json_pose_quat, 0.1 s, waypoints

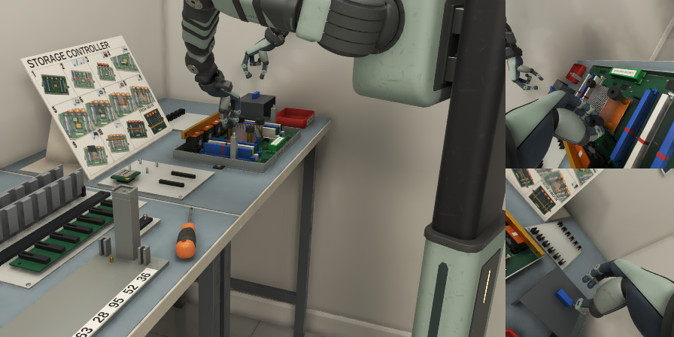R 674 -248 137, 1 -1 -100, 94 35 1, 28, tips 13 19 104, 20 60 106, 5 59 105, -8 34 55. L 532 20 68, -1 0 -100, -10 100 0, 14, tips 13 -25 105, 19 -53 106, 4 -50 105, -11 -44 102. Base. Camera -434 1052 481, 61 -71 -36, -75 -66 2
{"right": {"position": [0.674, -0.248, 0.137], "rotation": [0.006, 0.571, 0.821, -0.001], "gripper": 0.028, "thumb": [0.013, 0.019, 0.104], "index": [0.020, 0.060, 0.106], "middle": [0.005, 0.059, 0.105], "ring": [-0.008, 0.034, 0.055]}, "left": {"position": [0.532, 0.020, 0.068], "rotation": [0.006, 0.048, -0.999, 0.001], "gripper": 0.014, "thumb": [0.013, -0.025, 0.105], "index": [0.019, -0.053, 0.106], "middle": [0.004, -0.050, 0.105], "ring": [-0.011, -0.044, 0.102]}, "base": [0.000, 0.000, 0.000]}

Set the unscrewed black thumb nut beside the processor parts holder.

{"right": {"position": [0.673, -0.248, 0.138], "rotation": [0.007, 0.571, 0.821, -0.001], "gripper": 0.029, "middle": [0.006, 0.060, 0.106], "ring": [-0.008, 0.034, 0.056]}, "left": {"position": [0.531, 0.020, 0.071], "rotation": [0.004, 0.205, -0.979, 0.003], "gripper": 0.001, "thumb": [0.015, -0.044, 0.098], "index": [0.017, -0.039, 0.101], "middle": [0.004, -0.045, 0.103]}}
